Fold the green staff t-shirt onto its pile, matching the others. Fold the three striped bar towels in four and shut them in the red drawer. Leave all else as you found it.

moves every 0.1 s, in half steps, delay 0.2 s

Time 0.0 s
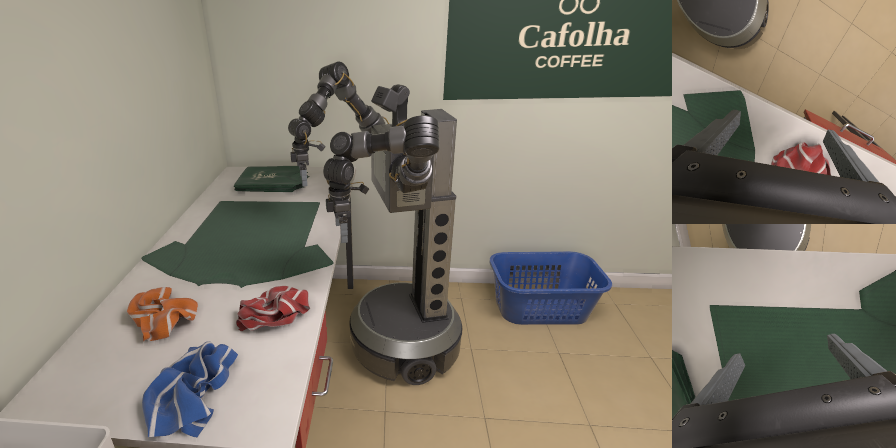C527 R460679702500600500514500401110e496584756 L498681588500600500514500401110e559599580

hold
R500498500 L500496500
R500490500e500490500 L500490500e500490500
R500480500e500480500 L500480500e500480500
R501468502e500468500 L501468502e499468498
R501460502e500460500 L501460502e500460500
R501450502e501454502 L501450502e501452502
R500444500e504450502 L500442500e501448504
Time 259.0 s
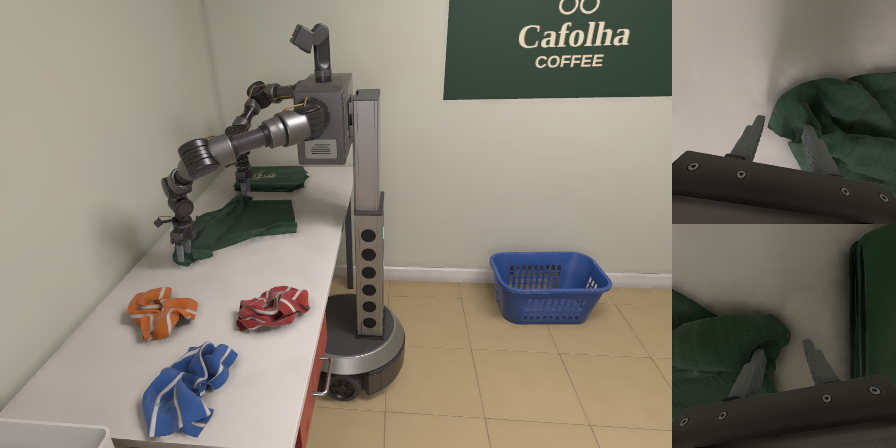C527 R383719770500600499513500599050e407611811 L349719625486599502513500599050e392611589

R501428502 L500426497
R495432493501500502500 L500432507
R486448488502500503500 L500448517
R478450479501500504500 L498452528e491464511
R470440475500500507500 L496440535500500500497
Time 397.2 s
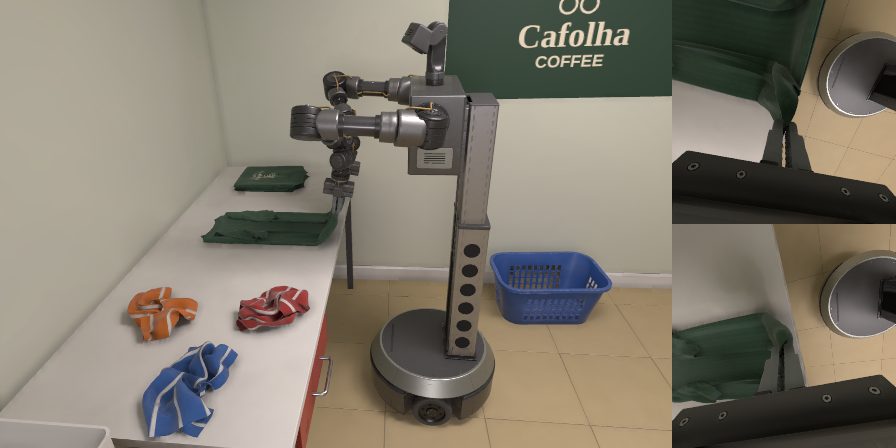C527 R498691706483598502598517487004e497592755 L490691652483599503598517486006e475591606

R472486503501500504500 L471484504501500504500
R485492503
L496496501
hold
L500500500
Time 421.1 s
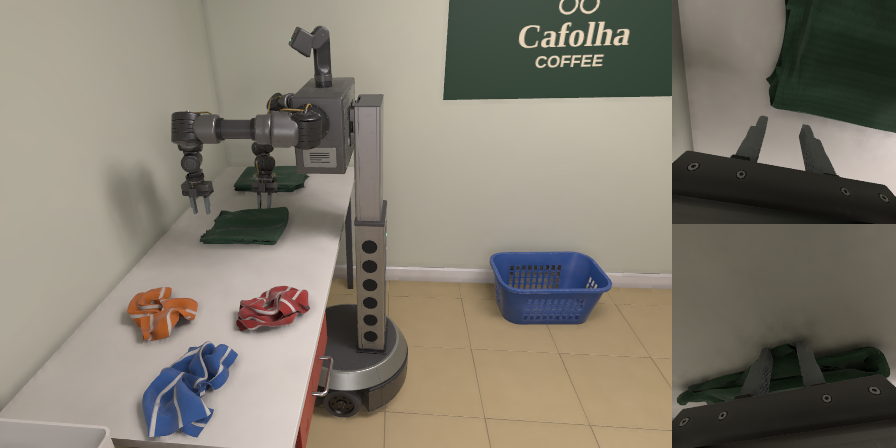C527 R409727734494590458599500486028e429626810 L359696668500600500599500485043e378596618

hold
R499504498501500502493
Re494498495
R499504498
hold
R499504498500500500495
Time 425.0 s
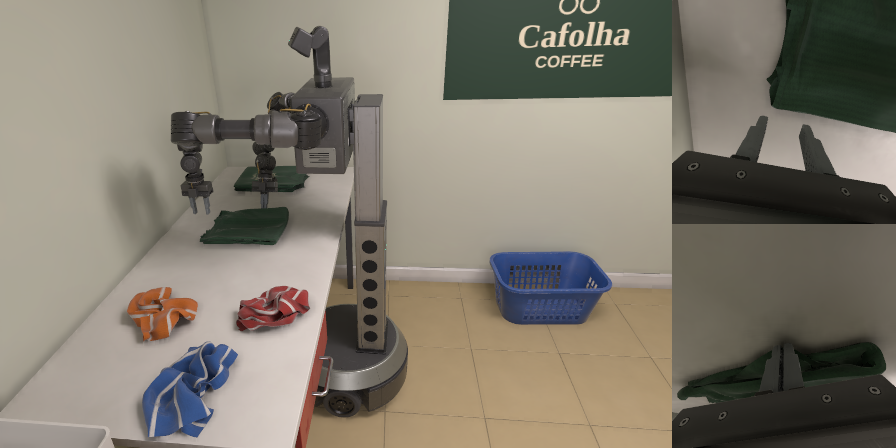C527 R409725732493588453599501485002e431625812 L359696668500600500599500485043e378596618

R517498468490500500500
R517500461491500501500
R517500456491500501500
R517498458494500502500 L500500500
R514498465494500502500
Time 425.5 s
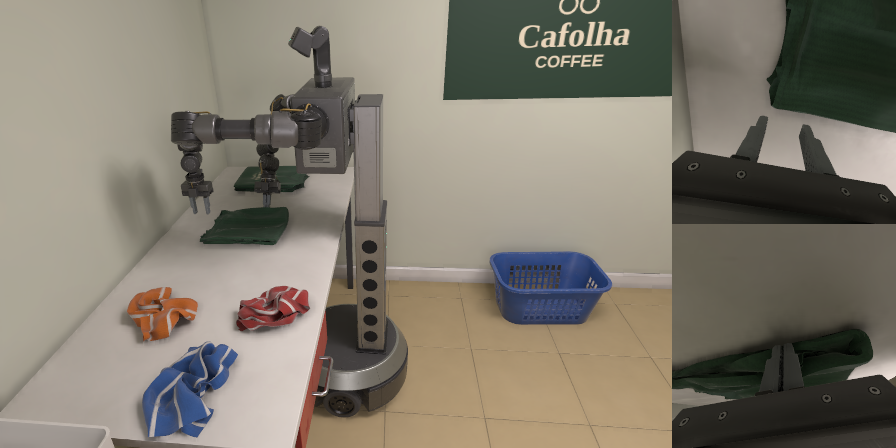C527 R413724724492584446599500485002e432629811 L359696668500600500599500485043e378596618

R510500473
hold
R503500493
hold
hold
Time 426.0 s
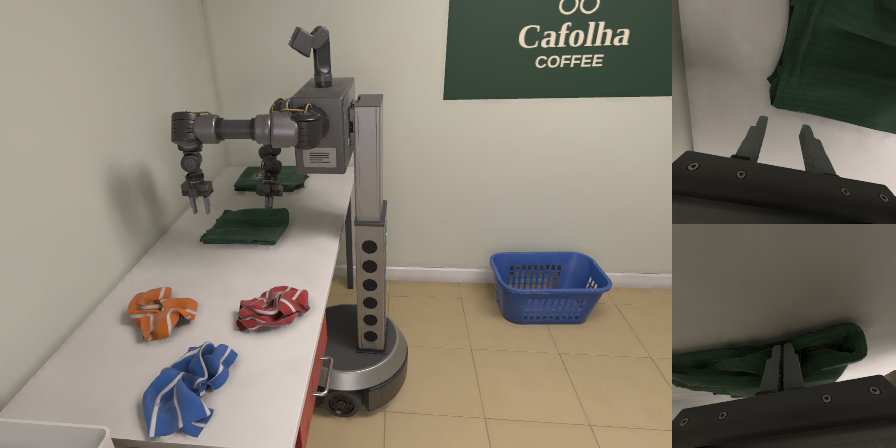C527 R416724718491582444599500485002e432632810 L359696668500600500599500485043e378596618

hold
hold
hold
hold
R499500498
R499500496499498498520e491494494
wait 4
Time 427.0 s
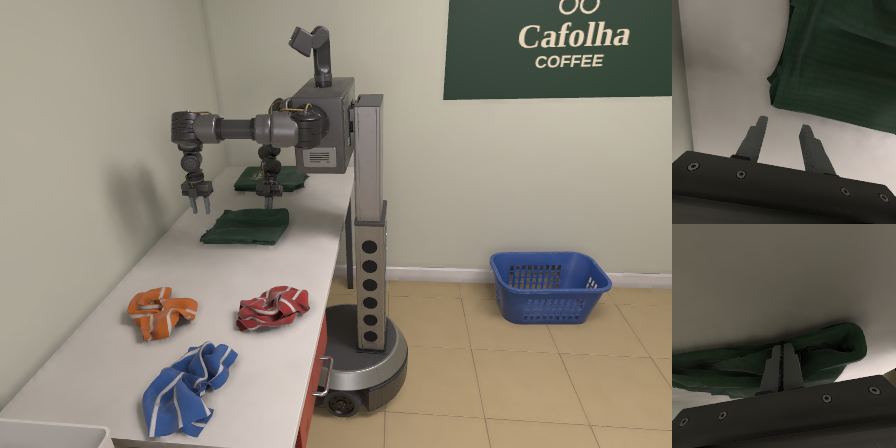C527 R416724718492582443599499486015e430631809 L359696668500600500599500485043e378596618

hold
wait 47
R503496510
R503490522
R504484537
R506480540
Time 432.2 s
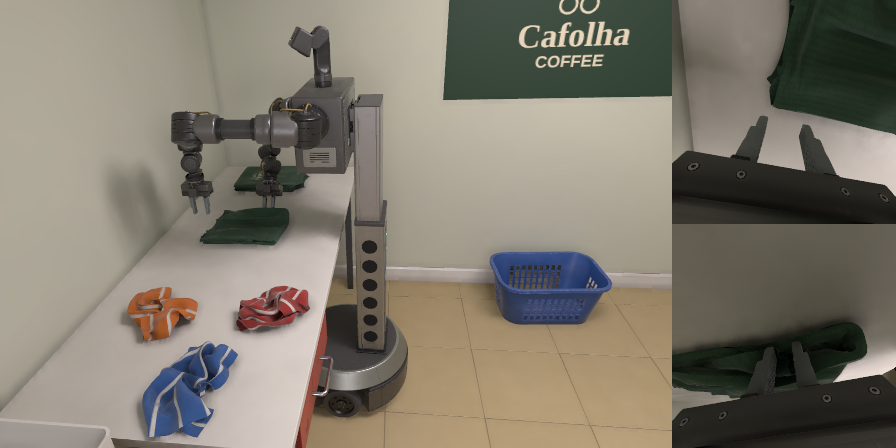C527 R416723720492582443599500486022e432630810 L359696668500600500599500485043e378596618

R505486528
R504494512
hold
hold
hold
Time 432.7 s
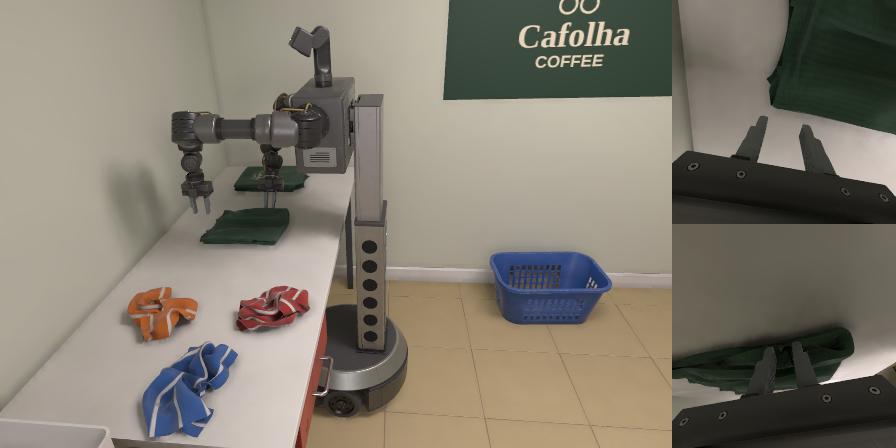C527 R417720725492582443599500486022e435627815 L359696668500600500599500485043e378596618

R499488508506500501500
R496476515512502499506
R492462520518502497500
R489456523522500497509
R480456520524500495500e455438478
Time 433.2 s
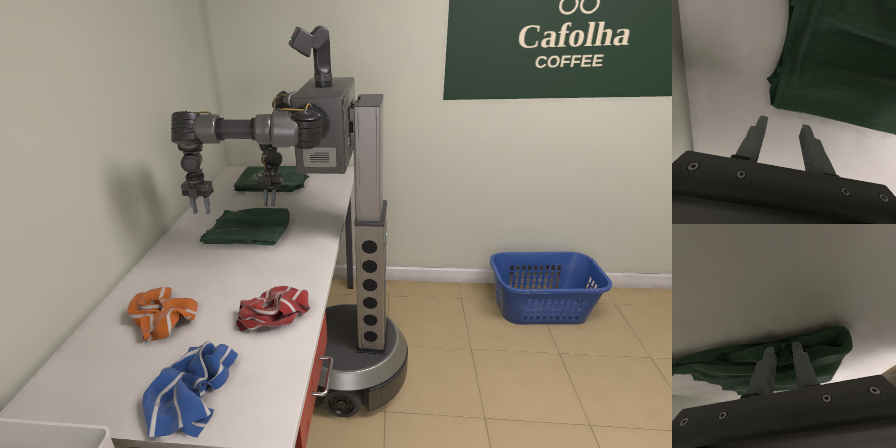C527 R416715729493586450599500485031e434623815 L359696668500600500599500485043e378596618

R472460515525500494500e443438462
R464466508525500494500e439442452
R456468504523498494505e442444446
R446470499523498494500
R439470497521500492500
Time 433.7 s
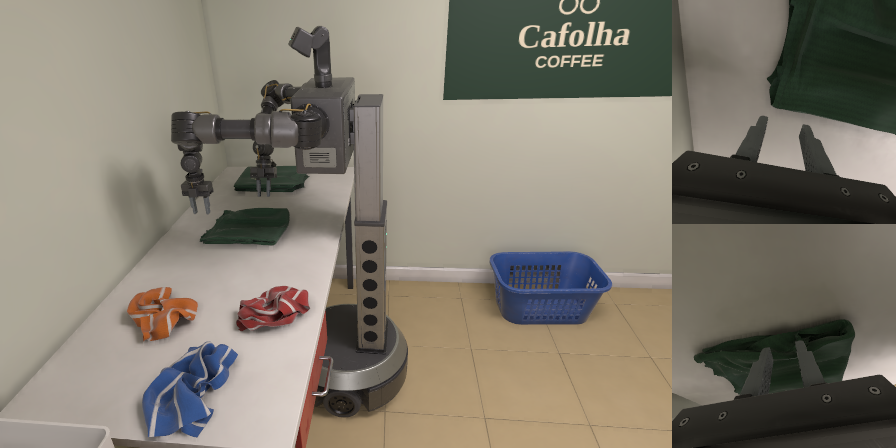C527 R409707731496594467599499486036e421608806 L359696668500600500599500485043e378596618

R429472489521500492500
R421476485523500494505
R412480479523498494500
R405482474521498495500e449470394
R409488472520500493500
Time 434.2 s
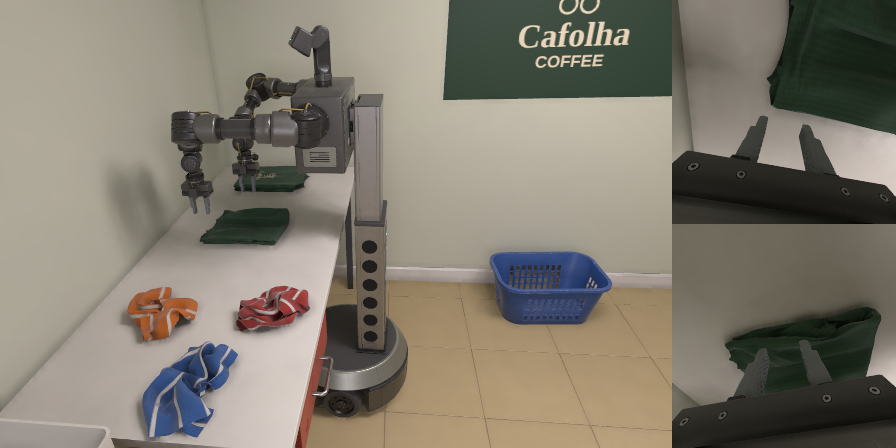C527 R390700729502599485599495486041e407598787 L359696668500600500599500485043e378596618

R414492473517500496500
R433496474512500496500
R450498482509500499503
R474500491
R490500497503500500500
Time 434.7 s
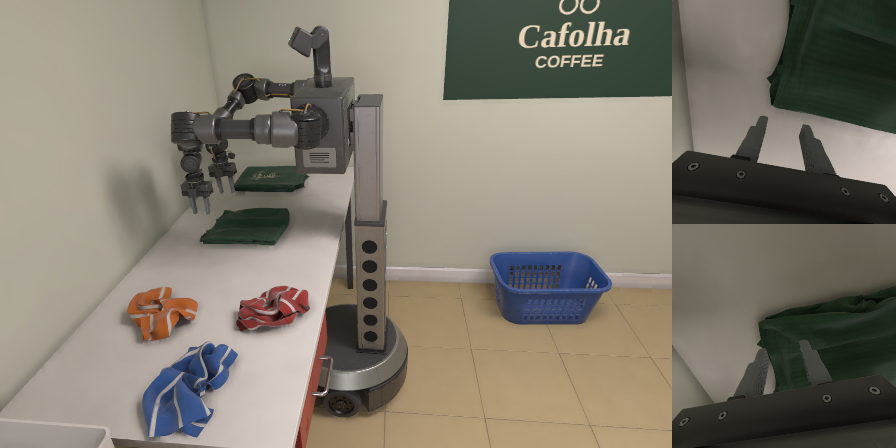C527 R371698722507600498599493485041e399595764 L359696668500600500599500485043e378596618

hold
hold
hold
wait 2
R496512501499500498500 L496516501499500496500
R490528500499500496505 L491534504499500491506
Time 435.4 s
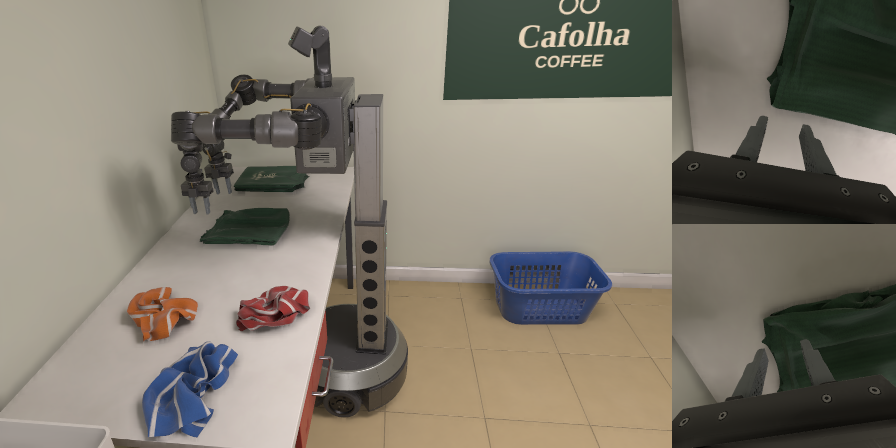C527 R370698722507600499599493485044e399596762 L359696668500600500599500485043e378596618

R487548499499498491500 L485556506498500487500
R483560497499498488508 L480570507498500484511
R487574499498500487500 L485584503498500480500
R492580499498500487500 L492588503498500480500
R497580500499500491500 L497584502498500487500
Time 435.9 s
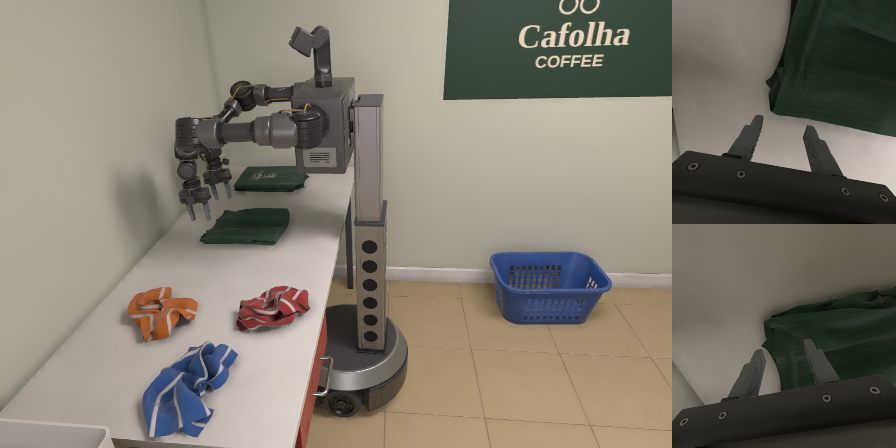C527 R366710722515599498598485486052e397606755 L356710669513599498598487485054e379608628

R499572498e508574467 L498572501
R500556500e512562482 L500556500500500500500
R503540500 L500540500
R500520500 L498520501
hold
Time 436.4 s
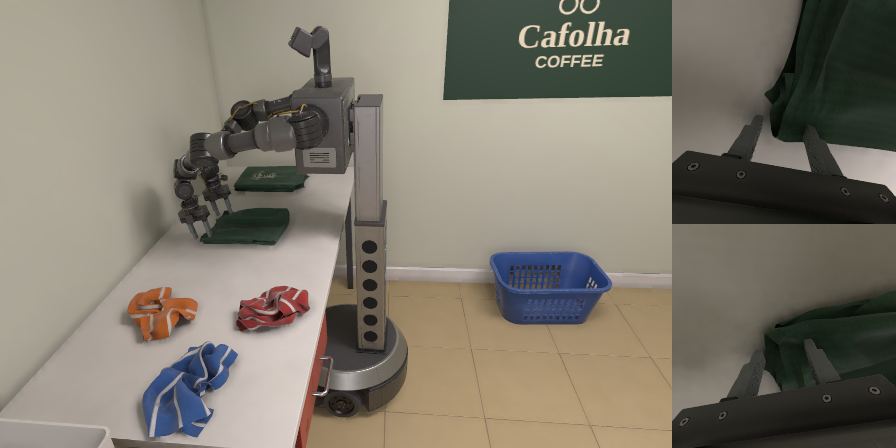C527 R366726722519598497597481486052e399623747 L356726669519598497597480485054e384623639

hold
hold
hold
hold
hold
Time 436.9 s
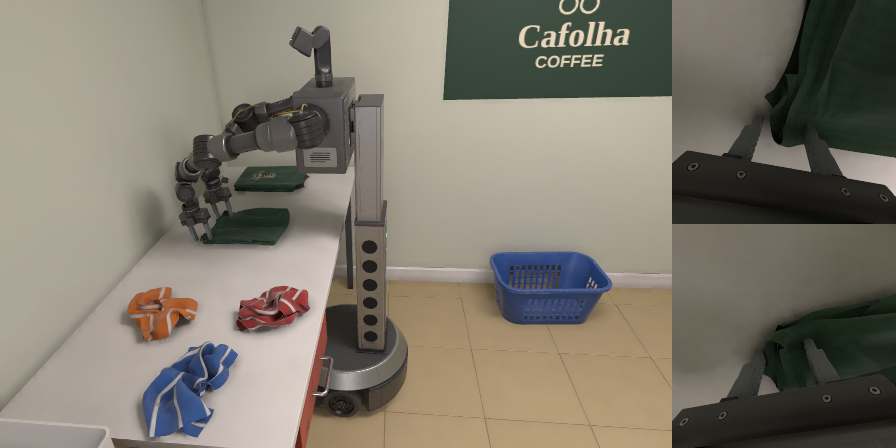C527 R366727722518598498597482486052e399623746 L355727669518598497597482486053e384623639

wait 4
R503506500500500497495 L503508498500500497495
R504506499499500496490 L506508498499500496490
R507506500 L509508499
R509506499499500496494 L510506497499500496489
R512506499499500496500 L513506498
R512504499499500496494 L510506497499500496494
R513506498499500496500 L513506498500500493500
